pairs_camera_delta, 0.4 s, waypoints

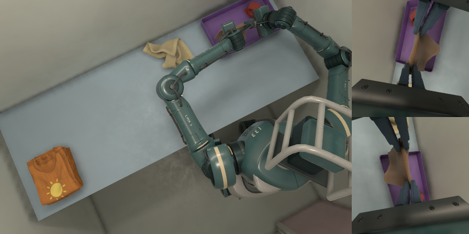R 314 -408 1121, -41 -22 88, -39 -83 -39, 6. L 227 -367 1115, 5 -43 90, 39 84 38, 8. Base. Camera 2061, 0 -13 -99

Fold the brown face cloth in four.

R: position x=-9 y=-55 z=+23 rotation rx=+8.2 ry=-4.0 rz=+0.5 grip=-1 | L: position x=-9 y=-55 z=+23 rotation rx=+8.1 ry=-4.1 rz=+0.6 grip=-2 | base forward=+0 left=+0 turn_left=+0.0
